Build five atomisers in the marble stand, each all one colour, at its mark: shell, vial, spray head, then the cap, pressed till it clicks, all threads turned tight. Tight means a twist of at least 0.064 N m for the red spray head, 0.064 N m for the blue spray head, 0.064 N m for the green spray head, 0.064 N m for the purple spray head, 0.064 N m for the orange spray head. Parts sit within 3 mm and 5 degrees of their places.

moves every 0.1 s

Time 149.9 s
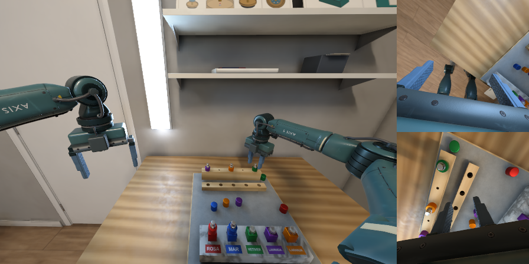C524 R570600379499600500562501422040e603548312 L440564327500600501592500540109e399523265

R524510539500459500500
R519516532501464500500
R511519521501472499500
R504517510501481499500
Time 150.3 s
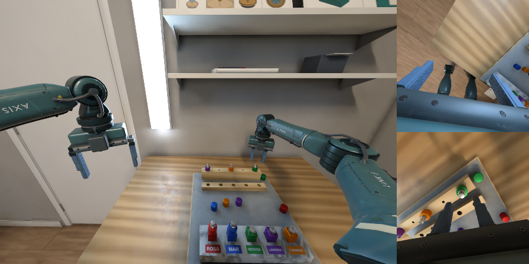C524 R579606393499600500593501464040e593550319 L440564327500600501592500540109e399523264

R501509503501491500500
hold
hold
hold
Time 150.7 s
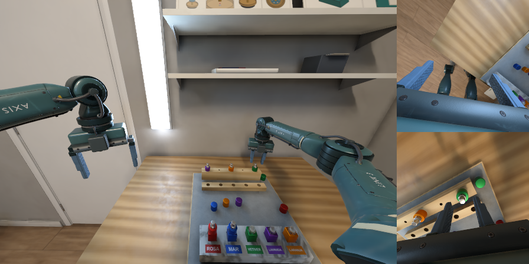C524 R579608394499600500596501472040e593551320 L440564327500600501592500540109e399523265

R499506500
R500513500e499501501
R500519501
R499522501
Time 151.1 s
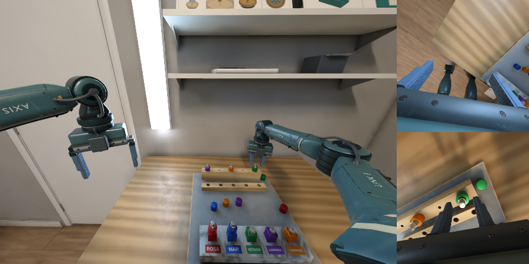C524 R579614394499600500596501472040e592552320 L440564327500600501592500540109e399523265

R499520500
R500512500
R500505499
R500501500
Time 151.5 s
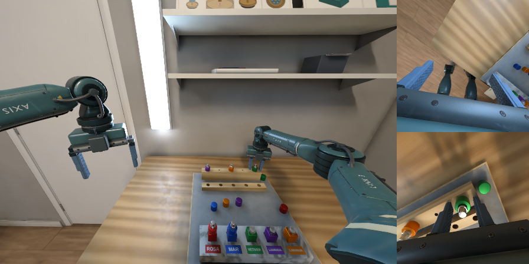C524 R579620394499600500596501472040e591555320 L440565327500600501592500540109e399523265

hold
hold
R500500500500500500481
hold
hold
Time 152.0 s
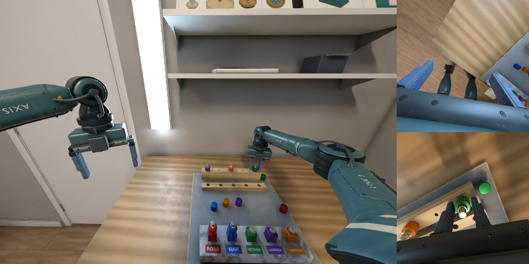C524 R579620394499600500596501472028e591555320 L440565327500600501592500540109e399523265

hold
R500498500
R500488500
R500477500
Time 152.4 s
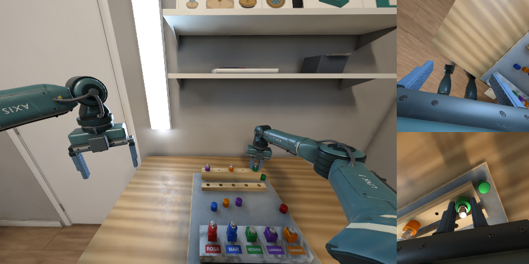C524 R579617394499600501596501472027e592554320 L440565327500600501592500540109e399523264

R500466500
R498461498500499499500
R492470482500498499500
R486480465500497500500
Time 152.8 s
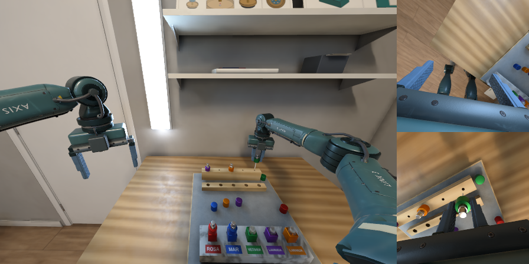C524 R578604392500600501596501473027e596549317 L440565327500600501592500540109e399523264

R483488456499496501500
R480494452499495501500
R478497450499495500500
R478498449499495500500
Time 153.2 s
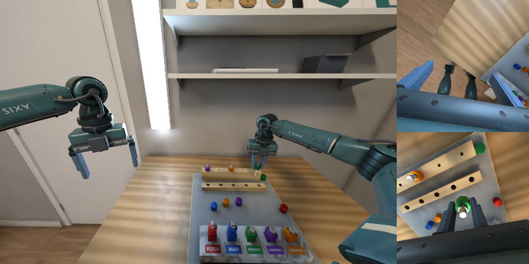C524 R568599370500600501598500480027e608548306 L440565327500600501592500540109e399523265

R479499450499495500500
R479500450499496501500
R478500449499496501500
R478500449499495500500
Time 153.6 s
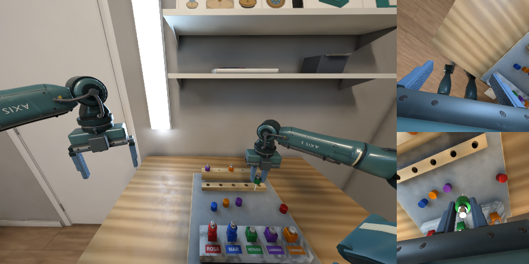C524 R559598348500600501599500487027e615548298 L440565327500600501592500540109e399523265

R478500450499495500500
R479500451499495501500
R480500453499495501500
R482501456499496500500
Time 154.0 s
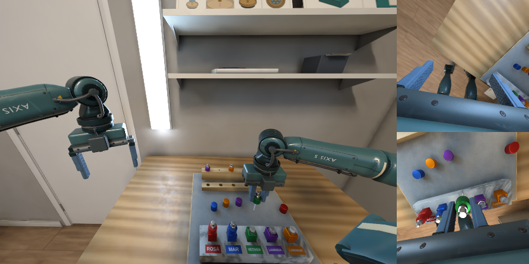C524 R549598327500600502600500495027e617548294 L440565327500600501592500540109e399523265

R486501466499497500500
R490500477
R495500488499499500500
hold
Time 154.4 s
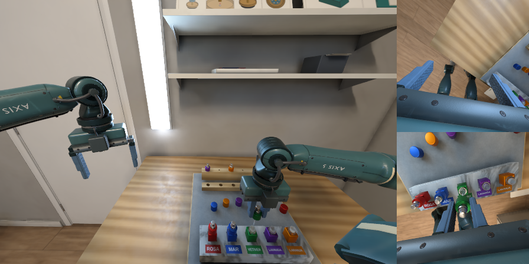C524 R545598316500600501600500498027e617548295 L440565327500600501592500540109e399523265

hold
hold
R500504501
R500509501
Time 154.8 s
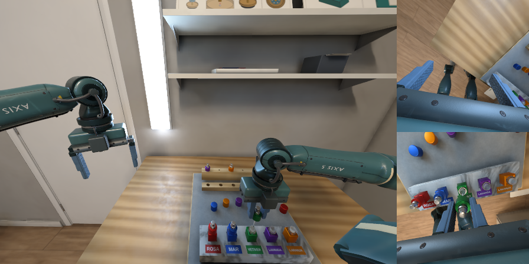C524 R545600316500600500600500498027e616548295 L440565327500600501592500540109e399523265

R500515500
R499520500
R500522500
R500522500
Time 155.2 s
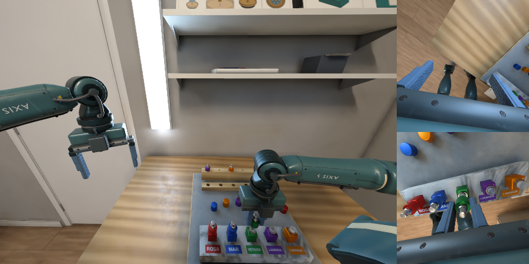C524 R545608316500600500600500498027e616550296 L440565327500600501592500540109e399523265

R500519500
R500513500
R500509500
R500506500
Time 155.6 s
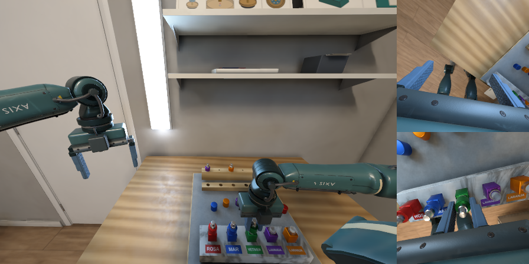C524 R545614316500600501600500498027e616551296 L440565327500600501592500540109e399523265

R500505500
R500503500
hold
R500501500
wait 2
R500501500500516500500
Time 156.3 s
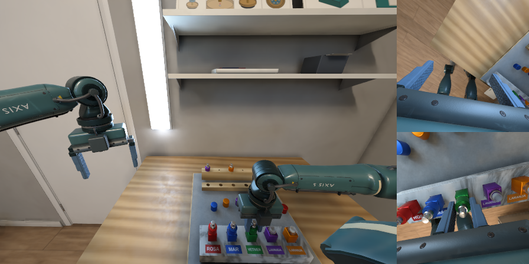C524 R545615316500600501600500498027e616551296 L440565327500600501592500540109e399523265

R500501500500533500500
R500501500500545500500
R500501500500552501500
R500501500500555501500
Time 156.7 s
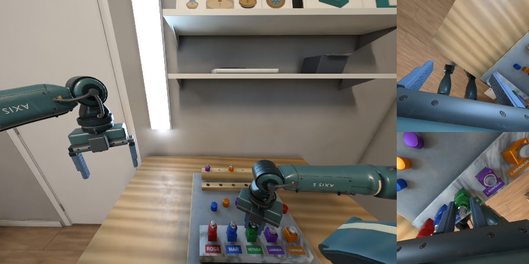C524 R545615316500600501579500439027e616551296 L440565327500600501592500540109e399523265

R499501500500557500500
R499501500500557500500
R500501500500557500500
R500501500500557500500
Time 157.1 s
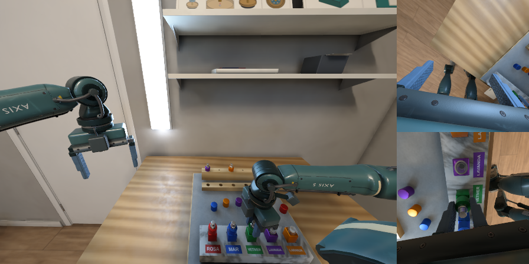C524 R545615316500600500505500400027e616551296 L440565327500600501592500540109e399523265

R500501500500557500500
R500501500500556500500
R500501500500556500500
R500501500500557500500
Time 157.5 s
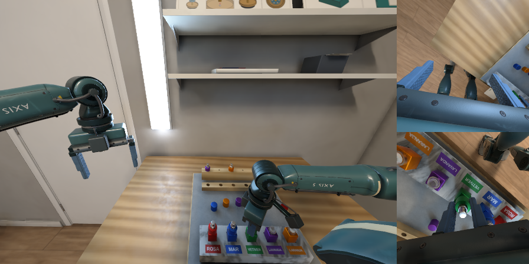C524 R545615316500600500427500431027e616552296 L440565327500600501592500540109e399523265

R500501500500557500500
R500501500500556500500
R500501500500556500500
R500501500500556500500e500497501
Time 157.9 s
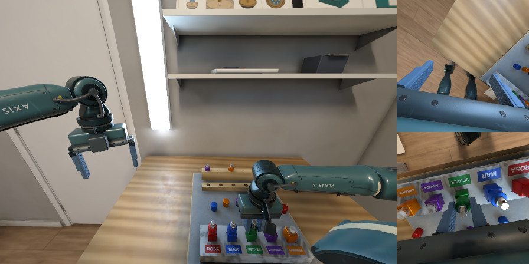C524 R545615316500600500401500510027e616552296 L440565327500600501592500540109e399523265

R500501500501557500500
R499501500501557500500
R499501500500557500500
R499501500500556501500
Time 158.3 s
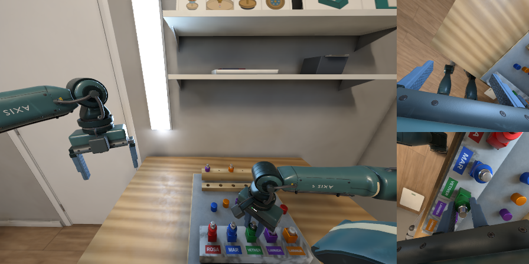C524 R545616316501600501444500583027e616552296 L440565327500600501592500540109e398523265

R500501500500552501500
R500501500500533501500
R499501500500511500500
hold
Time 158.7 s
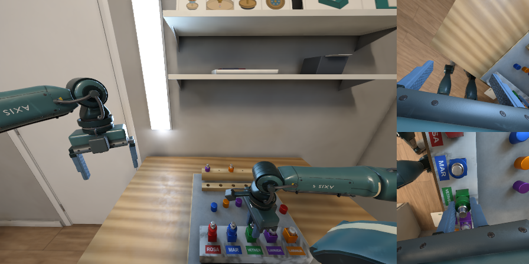C524 R545616316500600501491500600027e616552296 L440565327500600501592500540109e398523265

hold
R500500500500500500500
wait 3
R500501500500483500510
R500501500500466500509
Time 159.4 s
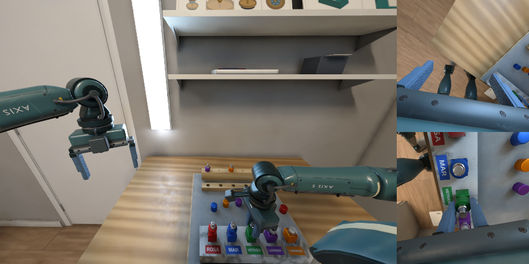C524 R545616316500600501481500598028e616552296 L440565327500600501592500540109e398523265

R500501500500455500500
R500500500500448500500
R500500500500443500500
R500500500500443500500
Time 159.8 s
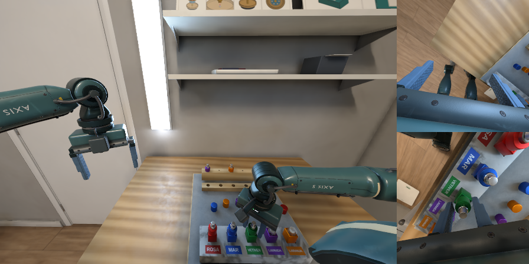C524 R545616316500600501418500557036e616552296 L440565327500600501592500540109e398523265

R500500500500443500500
R500500500500443500500
R500500500500443500500
R500500500500443500500
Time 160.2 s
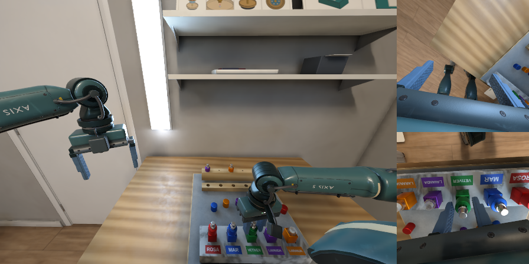C524 R545616316500600501401500484036e616553296 L440565327500600501592500540109e398523265

R500500500500443500500
R500500500500444500500
R500500500500444500500
R500500500500442500500
